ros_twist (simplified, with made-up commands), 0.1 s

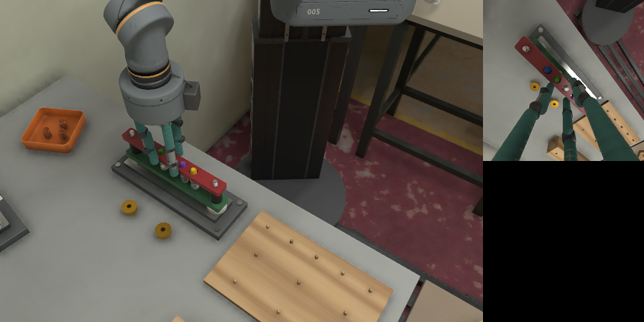R 406 -313 104, 0 1 -100, -79 61 0, 41. Base. Camera 940 -192 737, -64 2 -77, 3 100 0

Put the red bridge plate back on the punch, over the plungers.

twist: {linear: {x: 0.001, y: 0.001, z: -0.030}, angular: {x: 0.00, y: 0.00, z: 0.00}}
gripper: {position: 0.032}
cmd_vel: {linear: {x: 0.000, y: 0.000}, angular: {z: 0.00}}
